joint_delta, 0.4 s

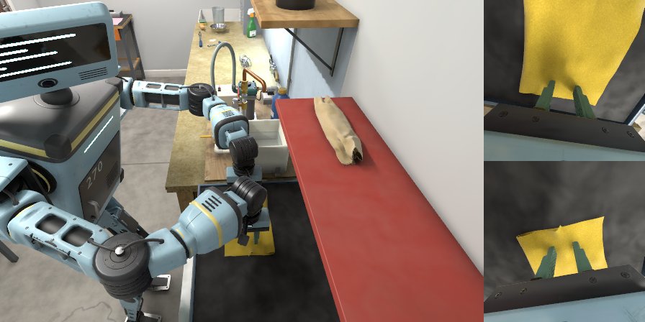R joints 102 24 -90 74 -94 86 -49, 571 -142 18, 2 1 -100, -99 -16 -2, 32. L joints 101 11 -90 72 84 -87 -21, 545 32 14, 3 0 -100, -99 -15 -3, 36. Torso joints 482. Base. Camera 590 -599 746, -6 74 -67, 100 9 0

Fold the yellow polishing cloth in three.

R495499498498497495499500 B500500500
